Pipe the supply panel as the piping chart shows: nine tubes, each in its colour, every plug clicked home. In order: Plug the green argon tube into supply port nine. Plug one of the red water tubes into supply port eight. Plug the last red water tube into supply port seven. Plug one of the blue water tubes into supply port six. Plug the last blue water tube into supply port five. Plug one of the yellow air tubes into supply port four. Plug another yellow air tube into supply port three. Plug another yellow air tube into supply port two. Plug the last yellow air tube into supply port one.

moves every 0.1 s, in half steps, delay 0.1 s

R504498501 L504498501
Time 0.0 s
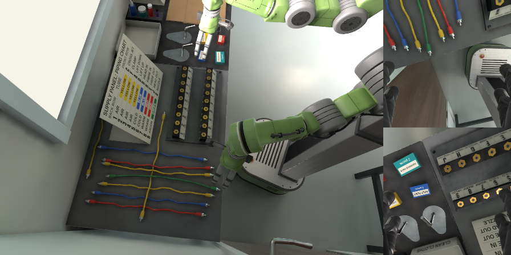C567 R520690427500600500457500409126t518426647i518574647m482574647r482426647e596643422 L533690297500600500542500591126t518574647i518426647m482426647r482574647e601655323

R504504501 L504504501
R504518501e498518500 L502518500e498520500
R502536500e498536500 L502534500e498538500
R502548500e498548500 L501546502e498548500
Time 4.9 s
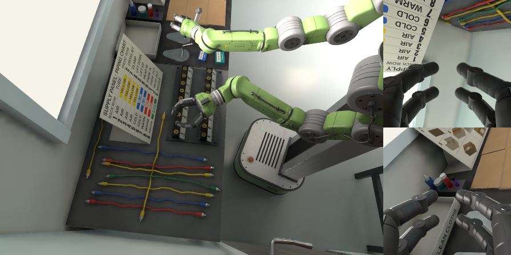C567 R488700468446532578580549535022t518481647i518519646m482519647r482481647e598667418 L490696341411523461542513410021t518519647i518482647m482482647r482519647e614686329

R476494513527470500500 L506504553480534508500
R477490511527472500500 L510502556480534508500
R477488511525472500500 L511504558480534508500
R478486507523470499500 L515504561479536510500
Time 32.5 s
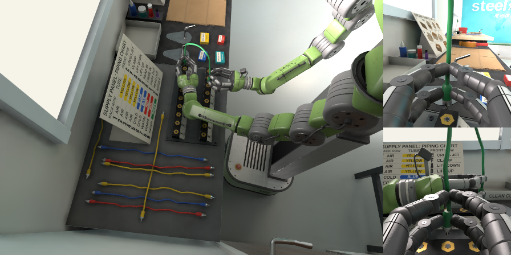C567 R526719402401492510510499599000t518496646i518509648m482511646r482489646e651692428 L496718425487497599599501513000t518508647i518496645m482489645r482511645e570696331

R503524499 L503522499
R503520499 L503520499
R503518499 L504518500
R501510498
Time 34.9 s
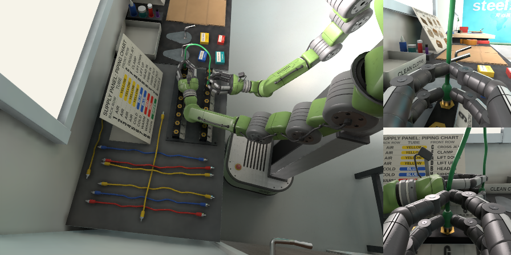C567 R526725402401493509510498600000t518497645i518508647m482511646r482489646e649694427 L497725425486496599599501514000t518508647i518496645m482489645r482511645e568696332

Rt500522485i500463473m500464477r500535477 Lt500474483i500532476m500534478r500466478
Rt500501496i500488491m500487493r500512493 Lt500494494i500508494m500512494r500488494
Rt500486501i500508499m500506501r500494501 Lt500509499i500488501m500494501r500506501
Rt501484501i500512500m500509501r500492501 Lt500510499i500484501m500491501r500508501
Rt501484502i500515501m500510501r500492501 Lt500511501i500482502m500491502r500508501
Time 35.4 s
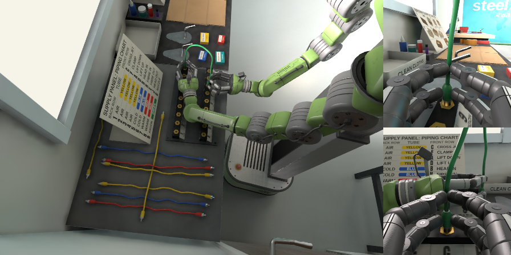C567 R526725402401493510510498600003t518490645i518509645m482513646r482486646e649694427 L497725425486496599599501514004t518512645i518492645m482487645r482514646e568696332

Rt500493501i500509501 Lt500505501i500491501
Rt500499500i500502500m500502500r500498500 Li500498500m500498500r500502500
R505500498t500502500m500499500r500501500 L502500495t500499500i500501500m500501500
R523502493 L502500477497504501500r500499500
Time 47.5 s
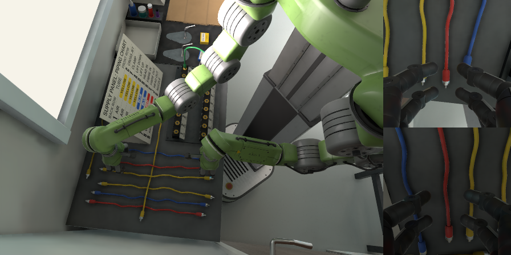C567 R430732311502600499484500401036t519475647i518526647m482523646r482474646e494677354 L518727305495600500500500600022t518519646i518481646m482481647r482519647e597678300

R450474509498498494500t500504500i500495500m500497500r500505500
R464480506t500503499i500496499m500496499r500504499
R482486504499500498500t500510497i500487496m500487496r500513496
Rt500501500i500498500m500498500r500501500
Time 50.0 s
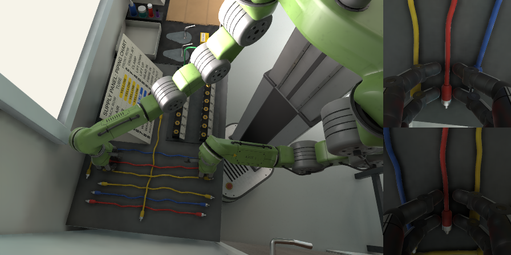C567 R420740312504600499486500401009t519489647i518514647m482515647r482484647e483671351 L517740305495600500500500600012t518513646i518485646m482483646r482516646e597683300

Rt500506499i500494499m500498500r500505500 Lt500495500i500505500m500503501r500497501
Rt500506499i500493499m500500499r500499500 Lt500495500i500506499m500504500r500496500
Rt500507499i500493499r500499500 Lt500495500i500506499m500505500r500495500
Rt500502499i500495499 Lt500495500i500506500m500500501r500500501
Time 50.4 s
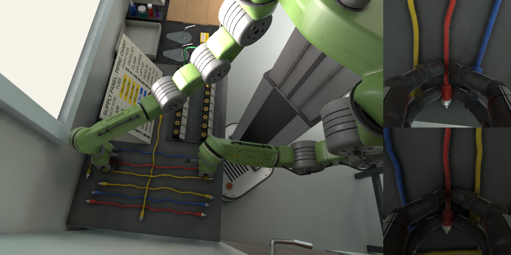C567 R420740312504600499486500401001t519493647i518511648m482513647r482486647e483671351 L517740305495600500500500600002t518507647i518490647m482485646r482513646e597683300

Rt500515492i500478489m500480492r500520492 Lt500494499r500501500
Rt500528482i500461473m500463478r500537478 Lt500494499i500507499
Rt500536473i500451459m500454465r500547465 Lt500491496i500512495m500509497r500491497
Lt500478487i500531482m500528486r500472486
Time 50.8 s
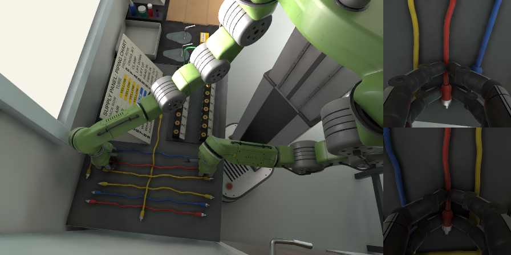C567 R420740312505600499486499401000t519494647i518509647m482511646r482488646e483670351 L517740305495600500500500600000t518506648i518490648m482486647r482513646e597683300

Ri500453460m500455466 Lt500467476i500545465m500543471r500457471
Lt500464472i500549458m500546465r500454465
Lt500465473i500548459
Lt500466474r500456466
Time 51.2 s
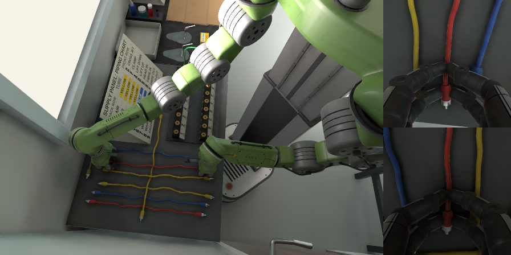C567 R420741312505600499485500401000t519495647i518508647m482511645r482489645e483671351 L517740305495600500500500600000t518503646i518493647m482488646r482510645e597683300

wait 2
R505502502 L503502501
R505494502 L503494501
R505480502 L503482501
R503466501r500544466 L503468501
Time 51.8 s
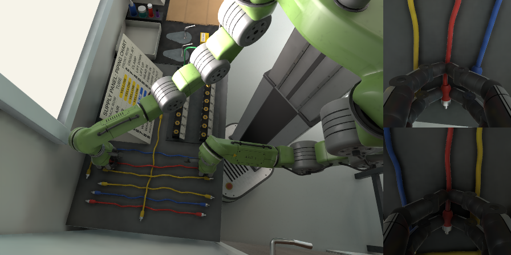C567 R420740312505600499486500401000t519495647i518508647m482511645r482489645e483671352 L517740305495600500500500600000t519503646i518493647m482488646r482510645e597683300

R503458501t500532478i500456466m500459471r500541471 L505460502e494492500
R504464501t500529481i500460471m500463476r500537476 L504462501
R503476501t500525485i500465477m500468481r500532481 L502476499
Rt500521488i500470482m500473486r500527486 L500492500
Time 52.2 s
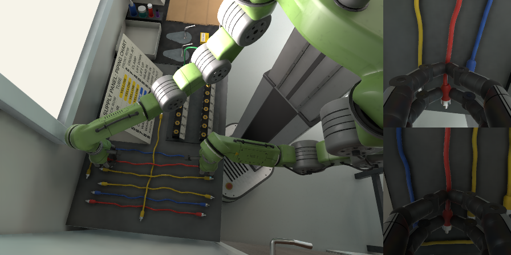C567 R420733312505600499486500401000t519495647i518508647m482511645r482489645e484669352 L517733305494600500500500600000t519503646i518493647m482488646r482510645e597681300

Rt500517491i500475487m500479490r500521490
Rt500513494i500481491m500485494r500515494
Rt500509496i500488495m500491497r500508497
Rt500508496i500489495m500492497r500507497
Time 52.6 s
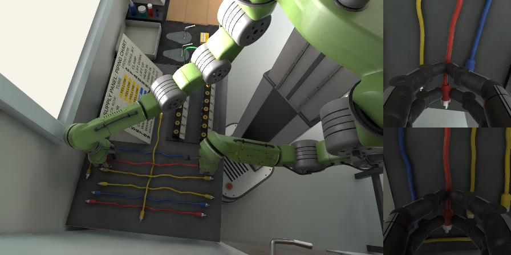C567 R420732312505600499486500401000t519494647i518509648m482511646r482489646e484669352 L517732305495600500500500600000t519503646i518493647m482488646r482510645e597680300

hold
hold
Rt500510496i500487494m500494497r500506498
R502498499i500486494m500493497r500507498 L502500499
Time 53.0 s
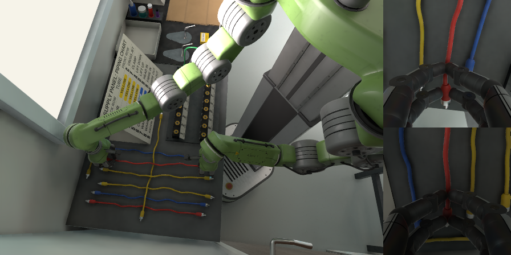C567 R420732312505600499486500401000t519493647i518509647m482508645r482492645e484669352 L517732305495600500500500600000t519503646i518493647m482488646r482510645e597680300

R511492490494508502500t500511495i500485493m500491496r500508497e509512501 L499498484501500504500
R523484475489516504500t500512494i500483492m500490496r500510496e525524506 L495494460505500509500
R531476466482524504500t500513494i500482492m500488495r500511495 L490490440506502513500
R531468462480530503500t500514493i500480490m500487494r500512494 L489488430506502517500
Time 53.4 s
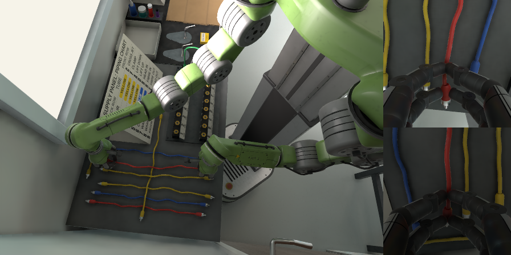C567 R422731310504600495480496402000t519494647i518509647m482508645r482492645e486672352 L516732301492600502500498600000t519503646i518493647m482488646r482510645e598681301

R522464465476532498500t500513494i500482492m500491496r500509496 L486488429503502522500
R511464469475530494500t500509496i500488495m500497499r500502499 L487488431503502522500
R501462472476530491500 L483484436503502522500
R502462474475530489500i500487494m500496498r500504498 L479482439504500524500
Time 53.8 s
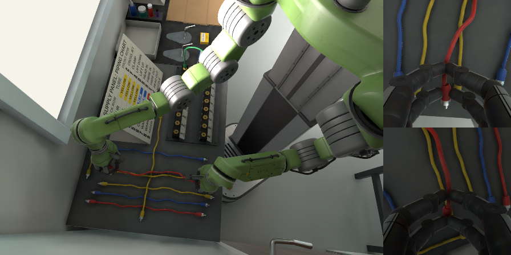C567 R426724302501598478459481411000t519494647i518509648m482506645r482494644e491674355 L513729287479597506502494600000t519503646i518493647m482488646r482510645e600683303

R502462476475530489500i500488495m500497499r500503499 L478482446502500525500
R506462479475528489500 L478480453500500525500
R506460481475528488500 L474476460499500528500
R504462482474528486500t500510496i500486494m500495498r500505498 L473474465500500530500
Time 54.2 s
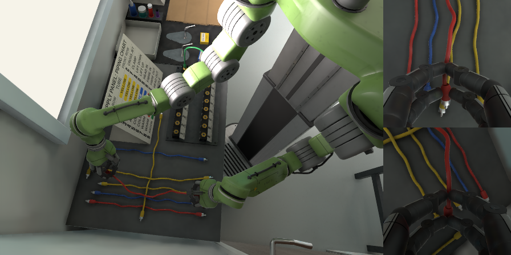C567 R426716296502592461440470426000t519494647i518509648m482506645r482493645e491673357 L508725275462592509504492600000t519503646i518493647m482488646r482510645e599685304

R504462480474526486500t500509497i500488495m500497499r500503499 L471472472500500530500
R504464482474524486500 L469470477500500530500
R507464483472524486500t500509496i500487495m500496498r500504499 L467470484498498530500
R511466482472526486500 L465468489498498532500
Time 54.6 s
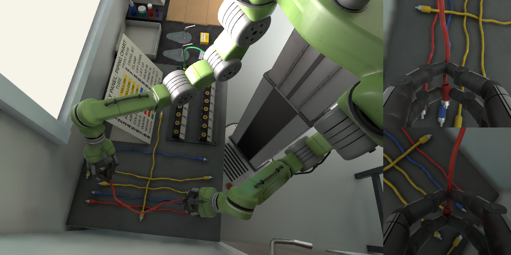C567 R427708291502583445424465445000t519495648i518510648m482506645r482493645e493673360 L501719269444582509506493600000t519503646i518493647m482488646r482510645e598687305

R517468482470526487500t500510496i500486494m500495498r500505498 L465466495498498532500
R522474484471524489500t500509496m500496498r500504498 L466464499498498532500
R527480487470524491500t500510496i500485494m500495498r500505498 L465466501498498532500
R532484487468524492500t500511495i500484493m500493497r500507497 L463468502498498532500
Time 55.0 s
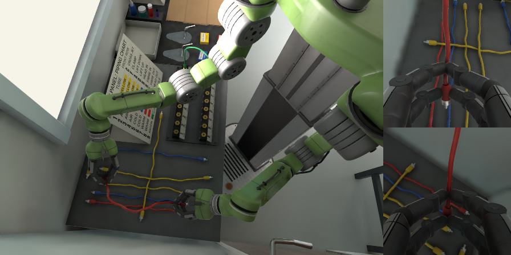C567 R430701287497571429412464468000t519495648i518510648m482506645r482494645e498677364 L493712267426567507506496600000t519503646i518493647m482488646r482510645e599689306

R535488490468522492500t500509495i500486494m500495498r500505498 L465474503500498532500
R536492494468522494500t500509496r500504499 L466476501500500532500
R539494497467520496500 L468480498502500531500
R544496498465520497500t500510496i500485494r500505498 L470484498502498531500
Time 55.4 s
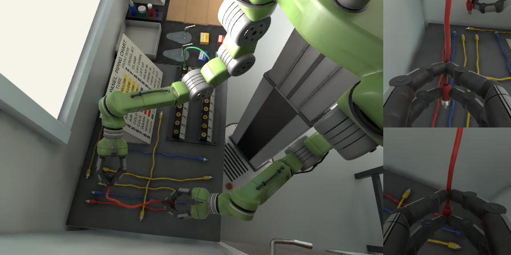C567 R436698285488554417407465492000t519495648i518509648m482506645r482494645e510685370 L484706267413549506506497600000t519503646i518493647m482488646r482510645e600691307

R549494500463520498500t500510495i500484493m500493497r500507497 L473488496502496531500
R551492502464520500500t500511494i500482492m500492496r500508496 L477492495504496530500
R554488503465520501500t500512494i500481491m500490496r500509496 L483494493503496528500
R556488504465520503500t500512494i500481490m500489495r500511495 L486494490503494528500
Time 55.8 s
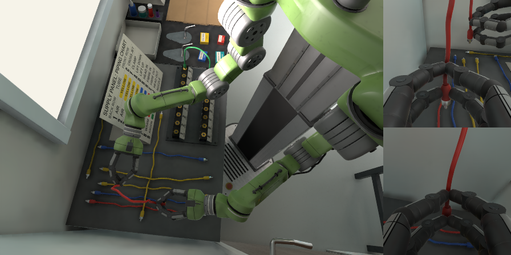C567 R445696284475532409406468514000t519497647i518509648m482506645r482494645e527692377 L478703266404529505505497600000t519503646i518493647m482488646r482510645e600694307

R563484506465520503500t500513494i500480490m500488495r500512495 L490492489503494527500
R568482508465520503500t500513493i500478489m500487494r500513494 L492490490505494526500
R579476513465522503500t500514493i500477488m500486493r500514493 L494488489506492523500
R589470518467522503500t500515492i500476487m500485492r500515492 L495486491505492521500
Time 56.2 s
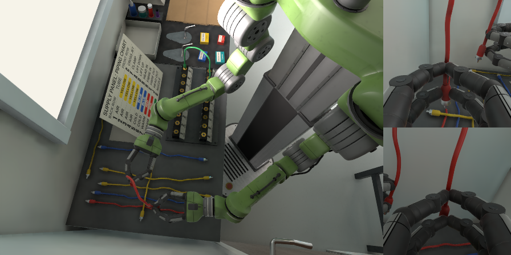C567 R457692285461509408410473535000t519497647i518508648m482505645r482494645e544695387 L475700264400510502501495600000t519502646i518493647m482488646r482510645e600697307

R599464519468524500500t500516491i500475486m500484491r500516491 L496482493505494520500
R603458518470522500500t500517491i500474486m500482491r500517491 L500480494506494517500
R597456511475518500500i500472485m500481490r500518490 L502480495505496513500
R580462506480516498500t500518490i500471484m500480489r500519489 L503482497503498509500
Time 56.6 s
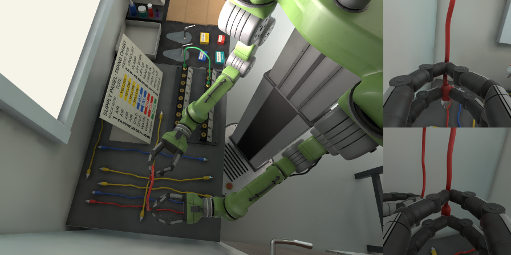C567 R476684290446490416418483555000t519498647i518508648m482505645r482495645e554690405 L474697262400496497498490599000t519502646i518493647m482488646r482510645e600699306

R551478502489510499500t500519489i500470482m500479488r500521488 L504488499502498506500
R521492499
Ri500469482
Rt500520489i500468481m500477487r500523487
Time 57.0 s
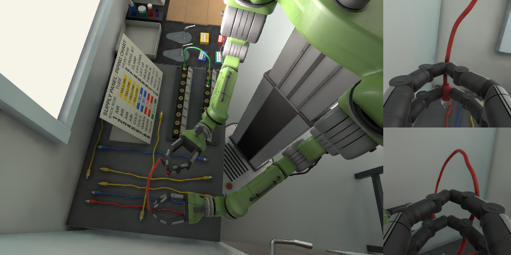C567 R486679291440484422423489562000t519498646i518508648m482505645r482495644e548683413 L475694261400491496497488599000t519502646i518493647m482488646r482510645e601699307

Rt500521488i500467480m500476486r500524486
Rt500521487i500466479m500475485r500525485 Lt500467475
Rt499518487i500467479m500476485r500524485 Li500547460
Rt499514490i500472484m500481489r500518489
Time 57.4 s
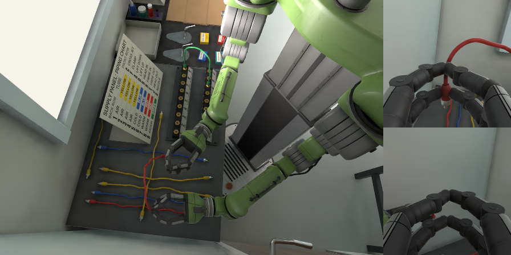C567 R486679291440483422422489562000t519498646i518508648m482505645r482495644e548684413 L475694261400491496497489599000t519501645i518493647m482488646r482510645e601699307

Rt500507494i500481490m500490494r500510494
Rt500500498i500493496m500501499r500499499
Rt500500499i500495497m500503500r500498500
Rt500501499i500496498
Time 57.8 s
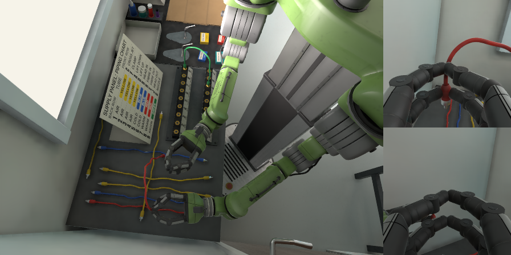C567 R486679291440483422422489562000t519495645i518506647m482506644r482494644e548684413 L475694261400491496497489599000t519501645i518493647m482488646r482510645e601699307

Rt500501499i500497498
Rt500496500i500502499m500503501r500496501
Rt500488501i500510501m500509502r500491502
Rt500485501i500515501m500512502r500488502
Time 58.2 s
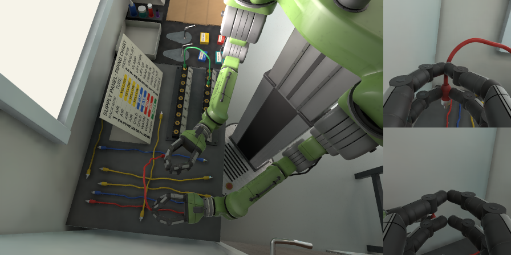C567 R486679291440483422422489562000t519493645i518507646m482508645r482492644e548684413 L475694261400491496497489599000t519501645i518493647m482488646r482510645e601699307

hold
Rt500495500i500507500
R501500502m500502500 L500496500
R496504506497502499500t500501500i500500499 L499484503496502501500
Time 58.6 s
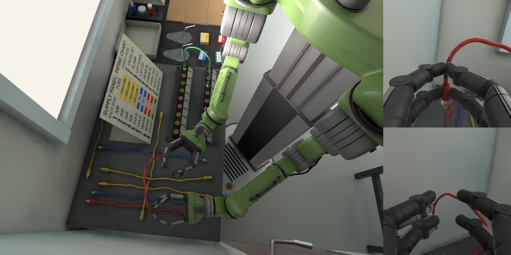C567 R486679291440483422422489562026t519479646i518521647m482519647r482481646e548684413 L475694261400491496497489599000t519501645i518493647m482488646r482510645e601699307

R487508511496504499500i500499500 L496470506494504502500
R478512516493506498500i500499500r500501500 L494452508491504503500
R474514522493508498500m500499500 L495440510488506502500
R472514524493508498500t500501500i500499500 L495432510486506503500
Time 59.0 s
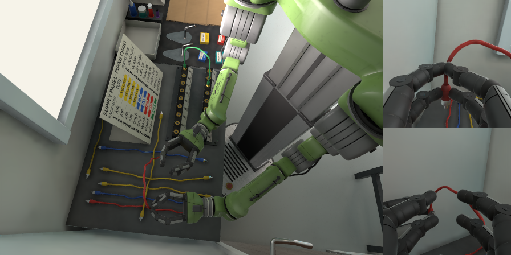C567 R484680293438482424424491564025t519480646i518521647m482520647r482480646e549686413 L474689262401490498499493600000t519501645i518493647m482488646r482510645e600699306

R473512526492508496500i500499500 L493432511485506501500
R474508528492510496500 L493432511485506501500
R474506528492510496500 L493434511486506503500
R474504530494510496500 L491434511486504503500
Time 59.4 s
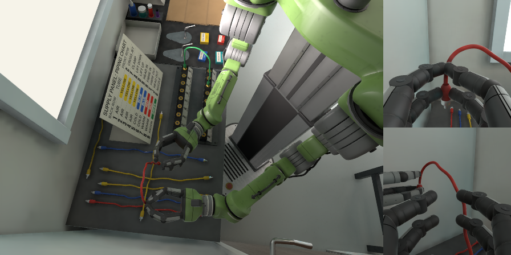C567 R478683298433479429428496569023t519481646i518520647m482519647r482481646e552688413 L472675264401489503503503600000t519501645i518493647m482488646r482510645e597697304

R475502532496510495500 L490432514486504503500
R475500532496512495500 L490432514487506500500
R472498529494512496500 L488434515487506500500
R467498528494512496500 L484434514485504501500
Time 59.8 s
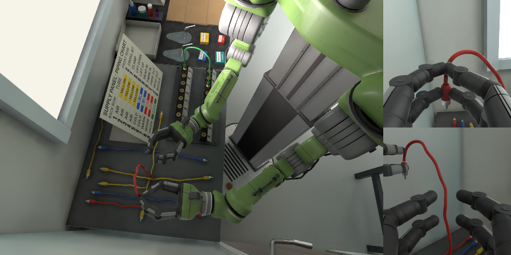C567 R472683305427479434433501574023t519481646i518519647m482519647r482481646e554688413 L470661267401489508506513599000t519501645i518493647m482488646r482510645e593695301

R460498526496514493500 L480438515485504501500
R454498526495516491500 L474442517485504499500
R448496526495518491500 L465452520486504496500
R443494526495518491500 L453468522486502496500
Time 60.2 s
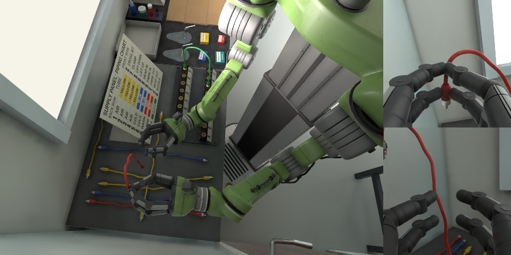C567 R463683310421481442440507580023t519481646i518519647m482519647r482481646e556688410 L465648270401490512509524597000t519501645i518493647m482488646r482510645e585692297

R445492525495520491500 L445488525488500496500
R451490523493518492500 L443504524490500495500
R456488521494516494500 L443514524490500495500
R463486517496514493500 L442520522490498495500
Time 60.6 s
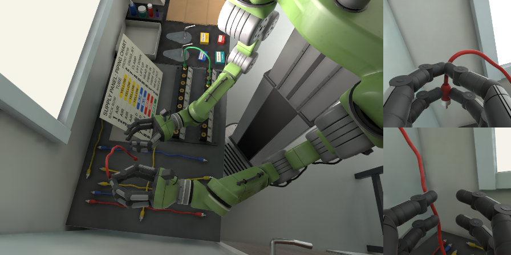C567 R451682315413483454452514586023t519481646i518519647m482519647r482481646e555688404 L454645275401495514511532594000t519501645i518493647m482488646r482510645e576689293

R468488513497512492500 L444524521490496495500
R472488512496510495500 L447528518490496495500
R476486510496508495500 L449530517490498495500
R480488509497508497500 L457526517492498496500
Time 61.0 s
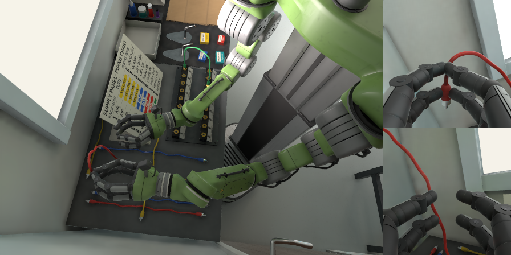C567 R444680318409486462460518590023t519481646i518519647m482519647r482481646e553686400 L442650279401499512511538592000t519501645i518493647m482488646r482510645e568687293

R485490507499506496500 L468520513493498498500
L485512507
hold
L503498501
